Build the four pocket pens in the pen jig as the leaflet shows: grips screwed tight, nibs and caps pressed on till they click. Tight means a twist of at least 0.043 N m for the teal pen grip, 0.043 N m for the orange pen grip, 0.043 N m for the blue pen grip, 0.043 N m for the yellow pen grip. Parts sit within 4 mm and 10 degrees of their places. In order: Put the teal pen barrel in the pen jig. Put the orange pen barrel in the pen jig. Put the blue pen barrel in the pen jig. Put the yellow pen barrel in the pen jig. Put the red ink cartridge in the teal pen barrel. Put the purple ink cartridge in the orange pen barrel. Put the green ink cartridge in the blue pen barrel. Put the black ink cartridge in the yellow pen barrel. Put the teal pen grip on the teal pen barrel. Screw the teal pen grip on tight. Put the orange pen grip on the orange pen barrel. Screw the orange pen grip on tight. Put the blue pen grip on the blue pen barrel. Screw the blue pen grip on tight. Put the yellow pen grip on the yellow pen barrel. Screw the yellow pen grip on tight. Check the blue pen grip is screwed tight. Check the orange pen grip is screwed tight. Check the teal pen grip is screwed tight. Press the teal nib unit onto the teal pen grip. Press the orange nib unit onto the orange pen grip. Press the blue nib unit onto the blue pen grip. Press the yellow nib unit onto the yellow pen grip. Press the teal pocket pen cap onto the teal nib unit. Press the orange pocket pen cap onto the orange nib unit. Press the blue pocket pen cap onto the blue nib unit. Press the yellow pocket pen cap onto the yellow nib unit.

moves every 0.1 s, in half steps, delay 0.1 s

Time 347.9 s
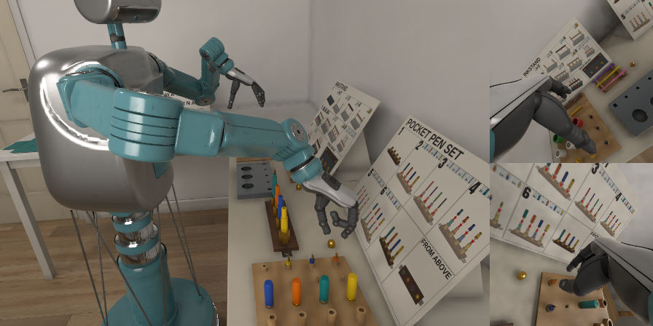C524 R539603381500600500589500454010t515529624i516565626m507543574e461529351 L494566532500600500400500497096t515512623i521394624m504394625e449562585

R500518500
hold
hold
R500514500
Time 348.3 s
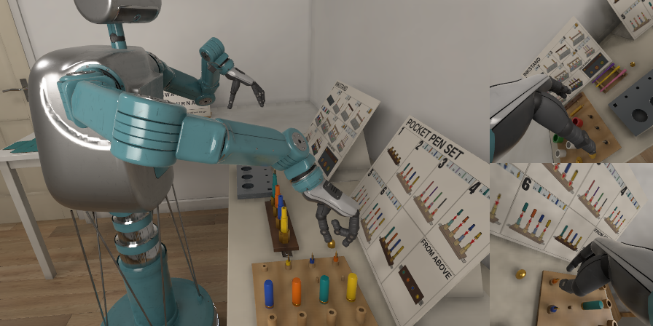C524 R539605381500600500589500454010t515529624i516565626m507543574e462531352 L494566532500600500400500497096t515512623i521394624m504394625e449562585

R500528500
R500538500
R500540500t500502500i499497500
R500536500t500505500i500495500
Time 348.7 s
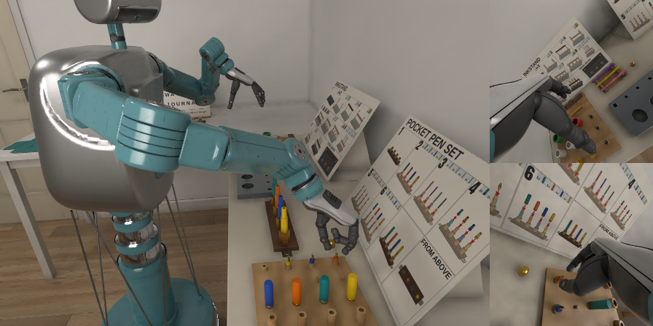C524 R539612381500600500589500453009t515529624i515564626m507543574e463534353 L494566532500600500400500497096t515512623i521394624m504394625e449562585

R500528500i500494500
R500516500t500504500i501494500
Rt500504500i501494500
Rt500504500i501494500
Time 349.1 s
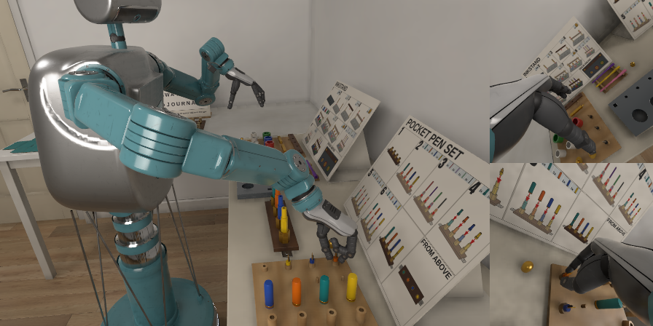C524 R539616381500600500589500454001t515534624i516557626m507544574e464536354 L494566532500600500400500497096t515512623i521394624m504394625e449562585

R500500500t500501500i500497499
Rt501504498i501494497m500500499
R500498500t501509497i502490496m500500497
R500484500t501511496i502489496
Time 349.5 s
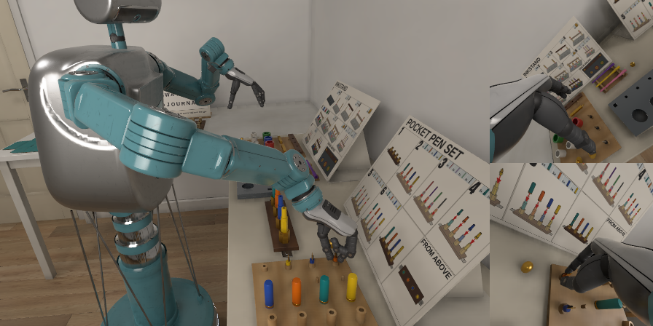C524 R539616381500600500589500454000t515535624i516555625m507544573e464536354 L494566532500600500400500497096t515512623i521394624m504394625e449562585

R498466503m500500497
R489450519m500500497
R480444539m500500497
R468442560m500500497e505470503
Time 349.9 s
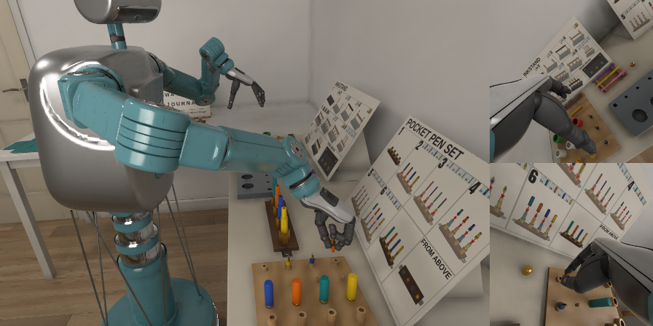C524 R537607385500600500589499454000t515536624i516555625m507544569e462532352 L494566532500600500400500497096t515512623i521394624m504394625e449562585

R459442576
R456444585m500500497
R454450589
R453454590t502510497m500500497
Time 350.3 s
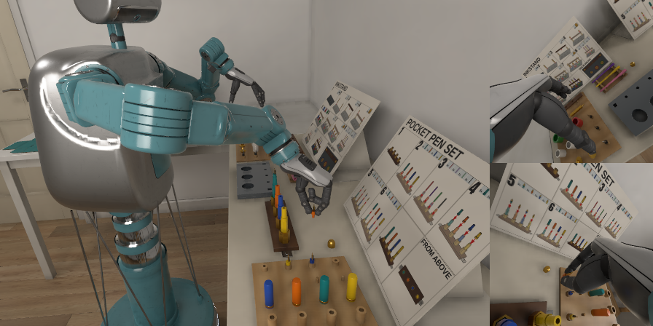C524 R528594403501600500589499454000t515536624i516555625m507544566e466526355 L494566532500600500400500497096t515512623i521394624m504394625e449562585

R450460591
R450466591499502502500
R454474589m500501498
R461488577
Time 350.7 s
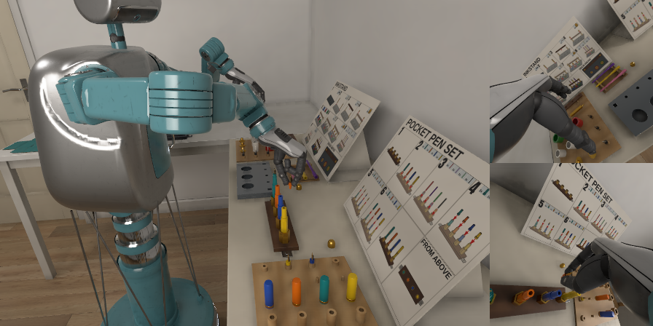C524 R518587422501600499588499453000t515536624i516555625m507544564e475524366 L494566532500600500400500497096t515512623i521394624m504394625e449562585

R470502556e529496546
R482518531
R493524512
R499518502502500501500
